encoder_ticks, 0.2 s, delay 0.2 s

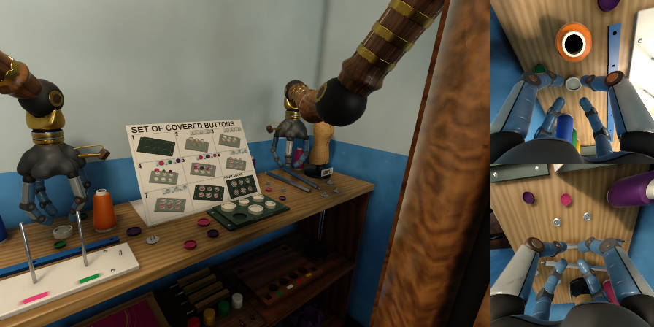R joints -21 29 48 77 -22 -97 15, 703 -350 99, 0 0 -100, 75 -66 0, 36, tips 0 -28 179, 28 0 179, 0 28 179, -28 0 179. L joints 57 74 -125 84 -106 54 -98, 633 409 65, 0 0 -100, -72 -70 0, 52, tips 0 36 179, 36 0 179, 0 -36 179, -36 0 179. Torso joints 616. Base. Camera -100 281 392, 84 -45 -29, -46 -89 4
1809,2383,2596,2929,1803,941,2217,36,0,-28,179,28,0,179,0,28,179,-28,0,179,2695,2890,625,3006,845,2667,930,52,0,36,179,36,0,179,0,-36,179,-36,0,179,616,0,0,2048

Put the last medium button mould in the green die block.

1809,2383,2596,2928,1803,942,2217,37,0,-28,179,29,0,179,0,28,179,-28,0,179,2704,2862,634,2984,829,2672,1027,52,0,35,178,36,0,179,0,-36,179,-36,0,179,617,0,0,2048
